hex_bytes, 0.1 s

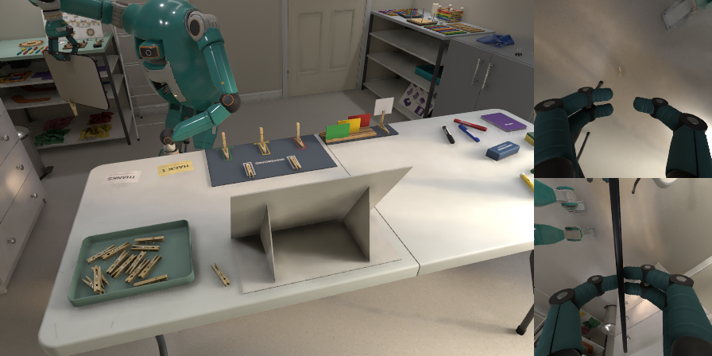R -778 378 1386, 0 100 0, -45 0 -89, 1, tips 0 -11 129, 12 7 130, -12 7 131. L -437 927 1327, 0 100 -1, 87 0 49, 25, tips 0 22 129, 12 -20 130, -12 -20 131. Base. Camera 1451, -2 57 82, 100 3 0

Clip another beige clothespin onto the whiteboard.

800800800800800800FFF800800800800800800800800800800800800800800800CCC8008008008008008008008008008167EF7FB
